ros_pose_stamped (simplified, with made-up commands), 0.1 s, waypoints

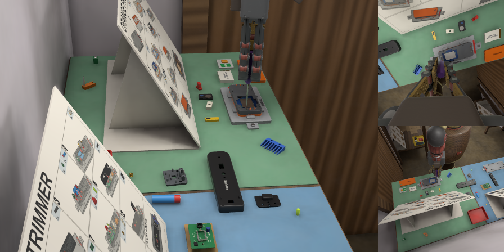R 377 -340 922, -1 0 -100, -47 -88 0, 14. Base. Camera 839 571 1418, -29 -80 -53, -94 33 2
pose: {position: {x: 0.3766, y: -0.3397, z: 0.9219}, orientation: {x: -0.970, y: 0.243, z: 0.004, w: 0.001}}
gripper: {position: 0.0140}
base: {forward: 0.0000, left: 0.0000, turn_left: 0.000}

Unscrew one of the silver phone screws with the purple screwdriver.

pose: {position: {x: 0.3762, y: -0.3402, z: 0.9212}, orientation: {x: -0.733, y: 0.680, z: 0.001, w: 0.000}}
gripper: {position: 0.0051}
base: {forward: -0.0005, left: 0.0002, turn_left: 0.000}
